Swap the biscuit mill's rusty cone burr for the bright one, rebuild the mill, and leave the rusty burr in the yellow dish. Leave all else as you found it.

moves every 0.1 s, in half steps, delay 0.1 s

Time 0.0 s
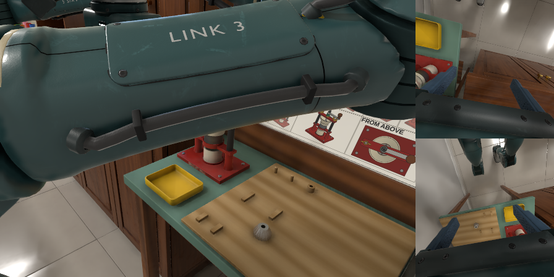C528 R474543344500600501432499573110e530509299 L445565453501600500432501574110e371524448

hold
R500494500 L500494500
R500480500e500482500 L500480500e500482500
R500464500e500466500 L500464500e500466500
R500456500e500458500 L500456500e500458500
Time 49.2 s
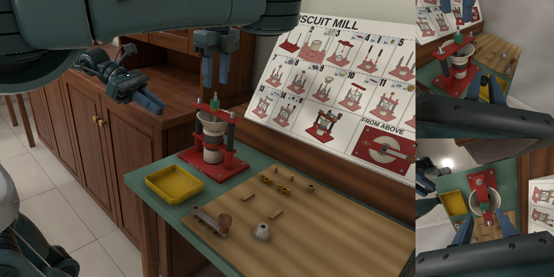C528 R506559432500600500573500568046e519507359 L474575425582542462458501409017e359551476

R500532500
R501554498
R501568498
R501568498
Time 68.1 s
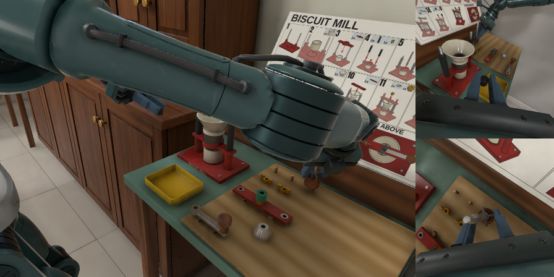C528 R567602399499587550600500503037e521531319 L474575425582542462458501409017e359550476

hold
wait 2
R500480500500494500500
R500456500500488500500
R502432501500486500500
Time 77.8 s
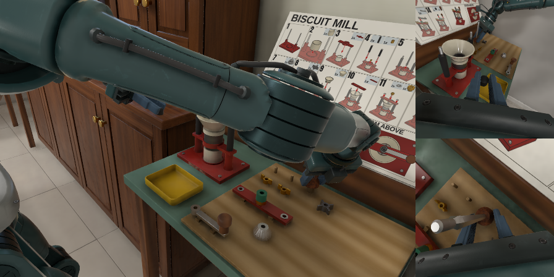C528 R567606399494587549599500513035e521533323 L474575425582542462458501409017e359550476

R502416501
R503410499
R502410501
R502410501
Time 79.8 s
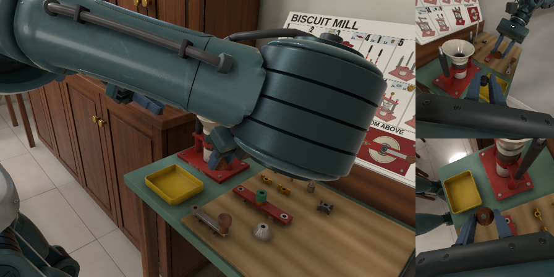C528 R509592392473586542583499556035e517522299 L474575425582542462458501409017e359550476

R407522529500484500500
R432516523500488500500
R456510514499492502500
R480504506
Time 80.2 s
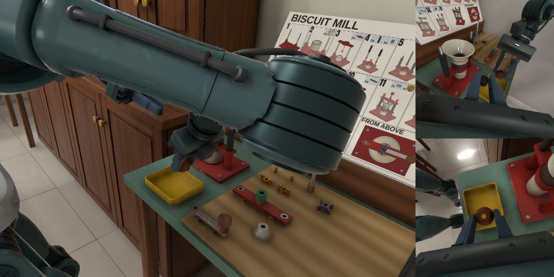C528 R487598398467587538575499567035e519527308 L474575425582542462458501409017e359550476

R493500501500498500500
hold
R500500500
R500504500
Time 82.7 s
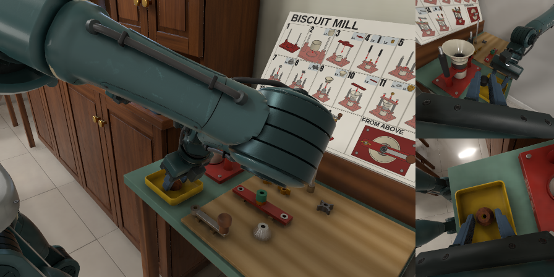C528 R483614402467587537574499568045e518536316 L474575425582542462458501409017e359550476

hold
hold
R500490500
R500470500
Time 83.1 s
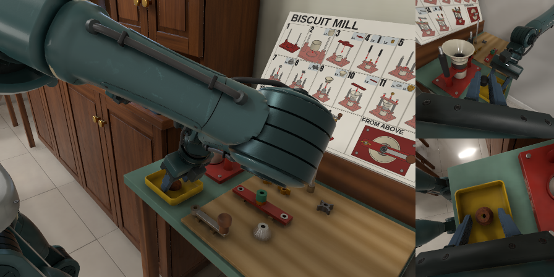C528 R483613402466587537574500568052e518536316 L474575425582542462458501409017e359550476

R506450496
R514434489
R533436476500500500503
R556456456
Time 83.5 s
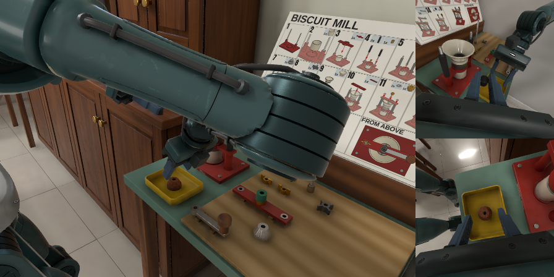C528 R485602400467587537574499568052e519531312 L474575425582542462458501409017e359550476

R572476441
R580488434499500502500
R583492433
R583492433
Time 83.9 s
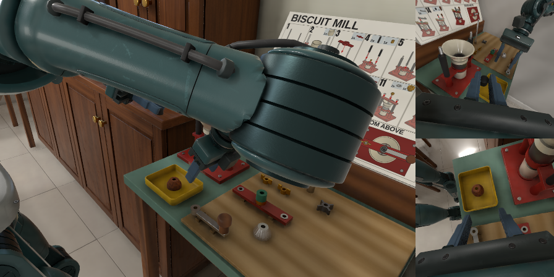C528 R501596387466587537574500568055e516523299 L474575425582542462458501409017e359550476

R583498433500498500500
R581508432
R578518433
R570530436497500501500
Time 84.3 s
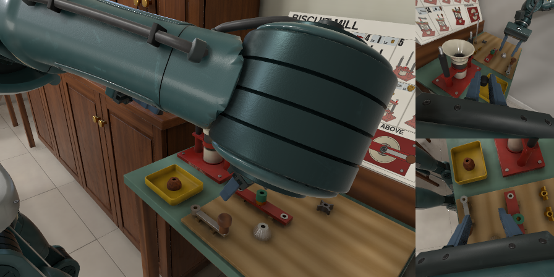C528 R519597373466586537573499568055e512519290 L474575425582542462458501409017e359550476

R555534449
R539528465
R523518480
hold
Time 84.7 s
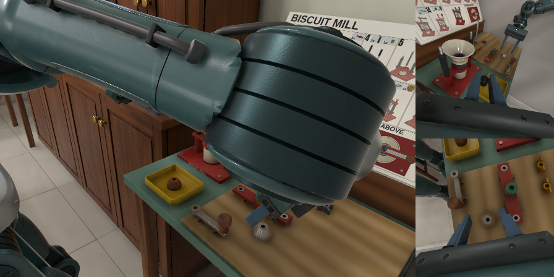C528 R529602364466586537573500568055e512519289 L474575425582542462458501409017e359550476

hold
hold
hold
R502512501500498500500e506500510
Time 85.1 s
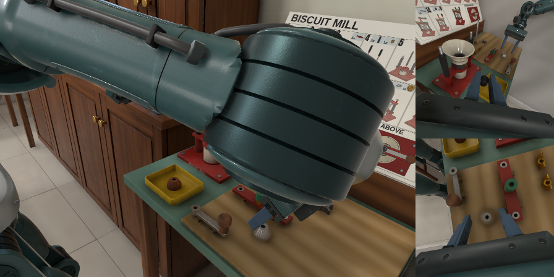C528 R530603362466587537573500568055e512519289 L474575425582542462458501409017e359550476

R502524501500496500500
R504532502500496500500
R501536498500498500500
R500530500
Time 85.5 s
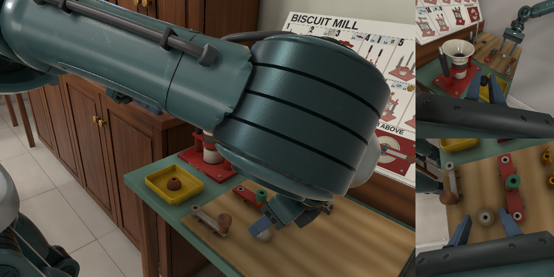C528 R531609363465586536572500570055e513521292 L474575425582542462458501409017e359550476

R498524499
hold
R501504498
hold
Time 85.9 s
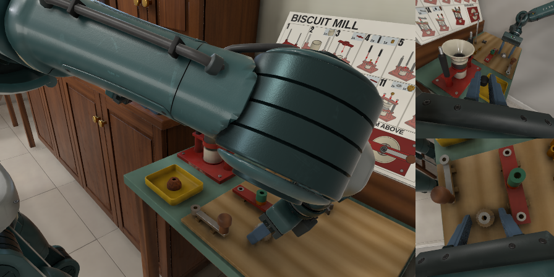C528 R530613363465586536572500570055e514523294 L474575425582542462458501409017e359550476

R500500500500498500460
R500500500500498500460
R500500500500500500460
R500500500500500500460
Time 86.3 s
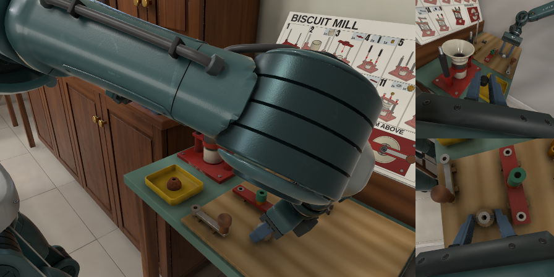C528 R531613363465586536571500570038e514523294 L474575425582542462458501409017e359550476

R500500500500500500490
R500500500500500500490
R500500500500500500490
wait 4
R500480500
R504456502500502500500
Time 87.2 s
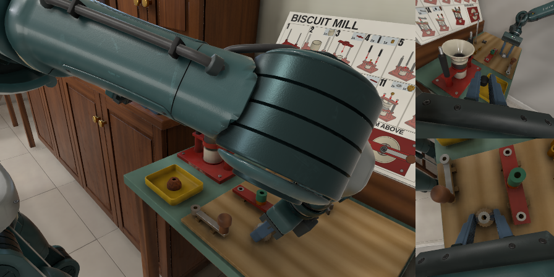C528 R530613363464586536571500570036e514523294 L474575425582542462458501409017e359550476

R509428509500506500500
R517410519500510500500
R531408532500520500500
R545416545502528501500
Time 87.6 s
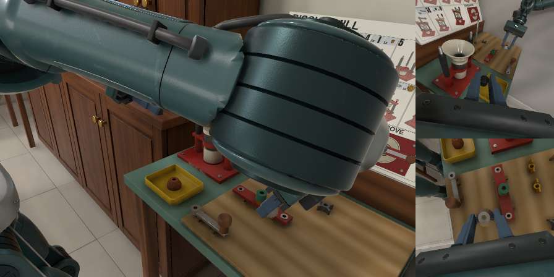C528 R532599364466587537574500567036e512518290 L474575425582542462458501409017e359550476

R551432555502534501500
R555444557500536500500
R555450557501536498500
R558452556501536498500
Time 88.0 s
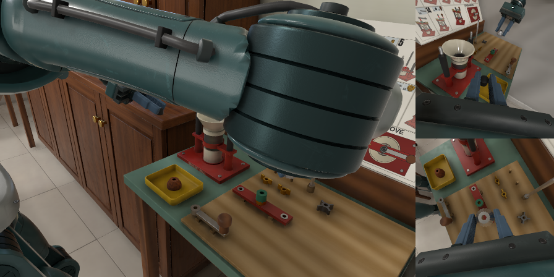C528 R544582377477586545589500545036e514517293 L474575425582542462458501409017e359550476

R560454559501538498500
R563456563501536498500e523496549
R567472565498528499500e526496563
R565488564498518499500
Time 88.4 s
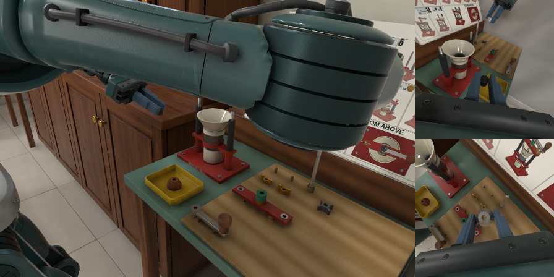C528 R556573388489586549597500522036e518517301 L474575425582542462458501409017e359550476

R549502550501510498500
R533506533501504498500
R516506514
hold
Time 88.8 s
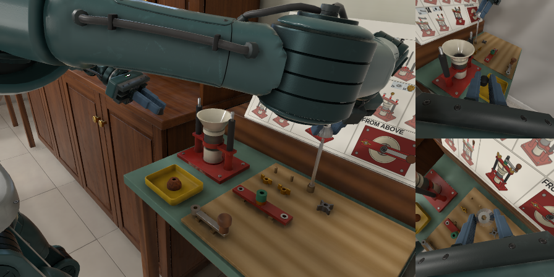C528 R567573399493586550599500513036e522518315 L474575425582542462458501409017e359550476

R500500500
hold
R500500500
R500510500
R500520500
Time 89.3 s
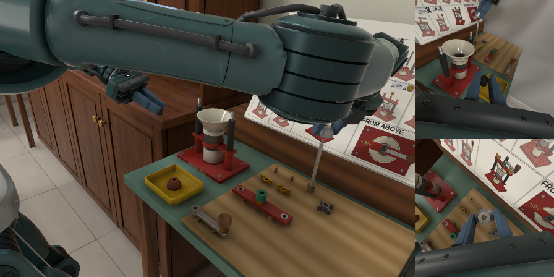C528 R567573399493586550599500514036e523519316 L474575425582542462458501409017e359550476

R500524500
R498524499
R498522499
R500518500
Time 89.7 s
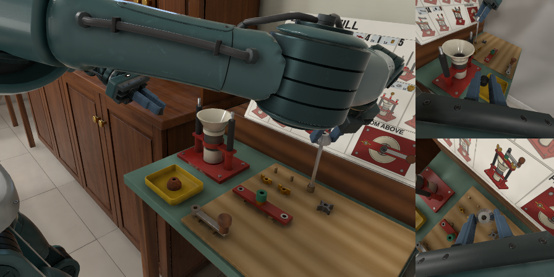C528 R567579399493586550599500514036e522521317 L474575425582542462458501409017e359550476

R500510500
hold
hold
hold
R500514500
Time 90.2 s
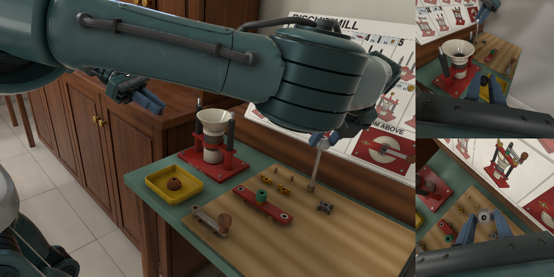C528 R567580399493586550599500513036e522522317 L474575425582542462458501409017e359550476

R500534500
R498554499
R498566499
R498574499
